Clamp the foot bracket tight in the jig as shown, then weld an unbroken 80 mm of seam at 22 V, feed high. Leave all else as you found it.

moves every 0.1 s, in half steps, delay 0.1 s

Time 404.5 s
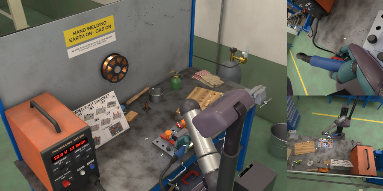C535 R539806538486527405414544525031t514526624i520578625m503565624r487562620l473567609e545720526

R504496504
R504496504
R504498504
R504498502
R504496502
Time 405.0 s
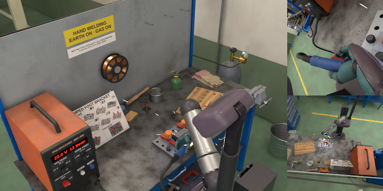C535 R540806539486527405414544525031t514526624i520578625m503565624r487562620l473567609e546721526

R504496504
R504496504
R504496504
R504496502
R504496502
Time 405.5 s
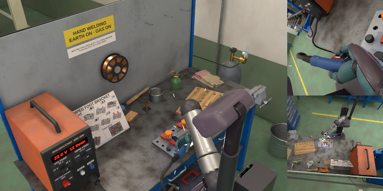C535 R541806540486527405414544525031t514526624i520578625m503565624r487562620l473567609e546721527

R504496502
R506498504m500500501
hold
R504496504
R504496504
